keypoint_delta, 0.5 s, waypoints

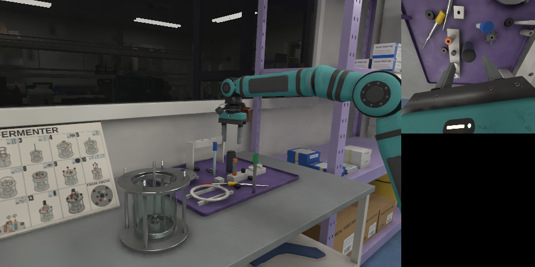R 138 247 1160, 0 100 0, -83 0 55, 60. Base. Camera 1212, 0 19 98, 100 -2 0

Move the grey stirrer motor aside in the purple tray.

R501507502501500500501500500 B500500500
